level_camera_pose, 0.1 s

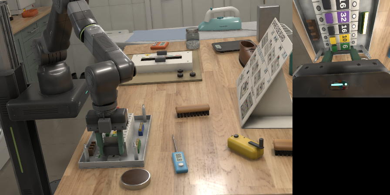R -155 558 980, 0 100 -1, 100 0 -9, 47. Base. Camera 1460, -4 38 92, 100 10 0
R461640495500600499600500491047 B500500500

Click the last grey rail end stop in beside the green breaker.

R461641496499600496600500491037
